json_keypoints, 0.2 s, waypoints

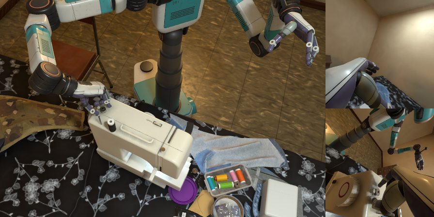R 401 -466 310, 45 14 -88, -21 98 5, 16, tips 15 23 122, 15 72 123, 6 36 87, -8 31 78, -18 32 70. L 575 81 524, 51 -76 -41, -86 -42 -29, 93, tips 15 10 122, 21 -103 119, 4 -105 123, -13 -106 119, -28 -101 98. Camera 946 -518 1158, -47 24 -85, 41 91 3
{"right": {"points": [346.8, -483.2, 416.2, 404.5, -484.0, 309.4, 396.8, -448.7, 311.1], "thumb": [15.1, 23.1, 121.9], "index": [15.2, 72.0, 123.0], "middle": [6.3, 36.5, 86.8], "ring": [-8.4, 31.3, 78.1], "little": [-17.9, 31.9, 70.1]}, "left": {"points": [514.2, 172.2, 572.8, 526.4, 57.4, 507.4, 623.7, 104.7, 540.4], "thumb": [15.0, 9.7, 122.0], "index": [21.3, -103.4, 119.1], "middle": [4.0, -104.9, 122.9], "ring": [-12.6, -105.6, 119.4], "little": [-28.4, -101.5, 98.4]}}

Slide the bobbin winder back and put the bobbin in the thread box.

{"right": {"points": [346.7, -483.2, 416.7, 404.3, -483.6, 310.0, 396.8, -449.2, 311.6], "thumb": [15.2, 25.0, 121.9], "index": [14.8, 70.0, 123.0], "middle": [5.6, 36.2, 86.7], "ring": [-8.5, 31.2, 77.3], "little": [-17.8, 32.1, 69.5]}, "left": {"points": [514.1, 172.2, 572.8, 526.3, 57.4, 507.5, 623.6, 104.8, 540.5]}}
